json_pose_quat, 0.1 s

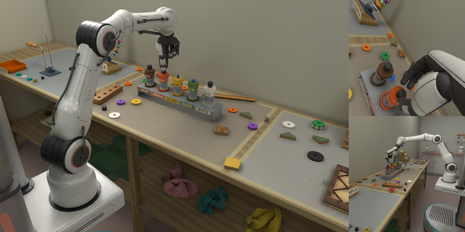R 730 251 992, 0 0 -100, 74 67 0, 33, tips 21 39 176, 34 93 178, 9 93 178, -14 57 94, -30 56 84. Base. Camera -250 -747 1518, 63 59 -50, 69 -73 1
{"arm": {"position": [0.730, 0.251, 0.992], "rotation": [0.001, 0.404, 0.915, 0.000], "gripper": 0.033, "thumb": [0.021, 0.039, 0.176], "index": [0.034, 0.093, 0.178], "middle": [0.009, 0.093, 0.178], "ring": [-0.014, 0.057, 0.094], "little": [-0.030, 0.056, 0.084]}, "base": [0.000, 0.000, 0.000]}

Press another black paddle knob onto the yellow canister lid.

{"arm": {"position": [0.715, 0.262, 1.016], "rotation": [0.000, 0.374, 0.927, -0.001], "gripper": 0.034, "index": [0.034, 0.094, 0.178], "middle": [0.009, 0.094, 0.178], "little": [-0.030, 0.055, 0.084]}}
